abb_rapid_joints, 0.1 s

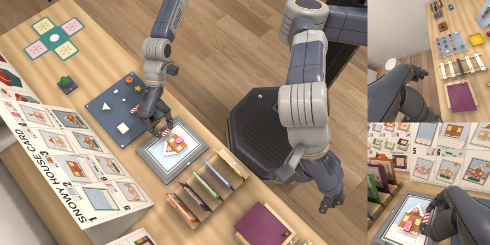R joints 62 67 -97 84 84 -31 33, 583 -188 55, 5 63 -77, 100 -8 0, 15, tips 15 26 124, 15 67 126, 7 44 66, -10 42 59, -21 41 53. L joints -46 95 68 69 -113 -97 76, 554 195 276, 19 -12 -98, 20 -97 16, 96, tips 15 12 123, 21 -106 124, 4 -106 125, -13 -107 122, -28 -104 102. Torso joints 561. Camera 812 142 922, -30 -32 -90, -68 73 -3
T_ROB_R: MoveAbsJ [61.6,67.0,-97.0,83.5,83.8,-30.5,33.4], vmax, fine, tool0;
T_ROB_R: g_MoveTo 15.0;
T_ROB_R: Set_thumb [15.2,25.9,124.4];
T_ROB_R: Set_index [14.9,67.5,125.5];
T_ROB_R: Set_middle [6.7,44.3,65.8];
T_ROB_R: Set_ring [-9.5,41.9,58.7];
T_ROB_R: Set_little [-21.2,41.0,53.4];
T_ROB_L: MoveAbsJ [-46.3,95.0,68.2,69.1,-112.9,-97.3,75.7], vmax, fine, tool0;
T_ROB_L: g_MoveTo 96.0;
T_ROB_L: Set_thumb [15.0,12.0,123.1];
T_ROB_L: Set_index [21.1,-105.7,124.2];
T_ROB_L: Set_middle [4.0,-106.2,125.3];
T_ROB_L: Set_ring [-12.6,-106.9,121.5];
T_ROB_L: Set_little [-28.2,-104.4,102.2];
Set_torso [561.5];

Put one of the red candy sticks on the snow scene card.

T_ROB_R: MoveAbsJ [56.5,66.4,-98.4,85.9,70.8,-28.7,49.0], vmax, fine, tool0;
T_ROB_R: g_MoveTo 0.0;
T_ROB_R: Set_thumb [15.4,31.0,123.5];
T_ROB_R: Set_index [15.4,62.4,124.5];
T_ROB_R: Set_middle [6.6,44.5,65.9];
T_ROB_R: Set_ring [-9.7,41.7,58.5];
T_ROB_R: Set_little [-20.8,40.5,53.2];
T_ROB_L: MoveAbsJ [-46.3,95.0,68.2,69.1,-112.9,-97.4,75.7], vmax, fine, tool0;
